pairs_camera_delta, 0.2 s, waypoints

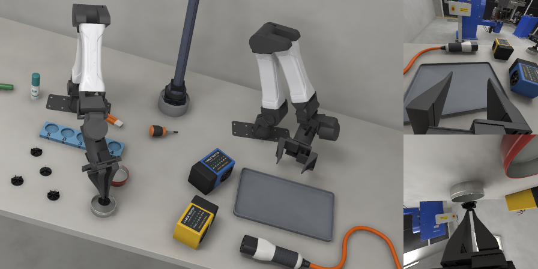R -267 164 1782, 27 96 -3, 85 -23 47, 8. L 264 91 1933, -42 80 -44, -91 -36 21, 75. Camera 1467, 20 -69 -70

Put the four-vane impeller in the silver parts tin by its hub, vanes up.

R: position x=-3 y=+9 z=+9 rotation rx=+0.9 ry=-0.3 rz=+0.8 grip=-4
